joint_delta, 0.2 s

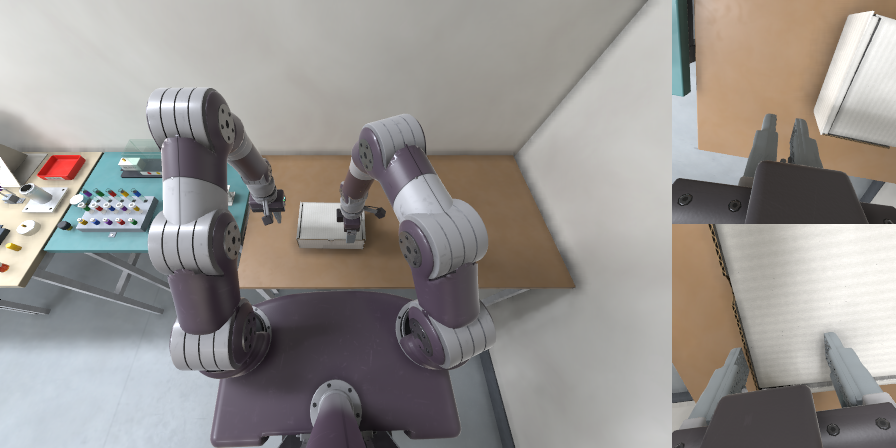R joints -19 41 27 95 0 16 -70, 419 -62 88, 1 0 -100, 100 0 1, 75. L joints -1 42 5 113 -1 21 2, 433 184 153, -1 0 -100, 0 -100 0, 16. Torso joints 772. Base. Camera 9 0 851, 49 -2 -87, -3 -100 0

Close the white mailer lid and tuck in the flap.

R529454509529478445492463 L446540492443503525530484 B500500500
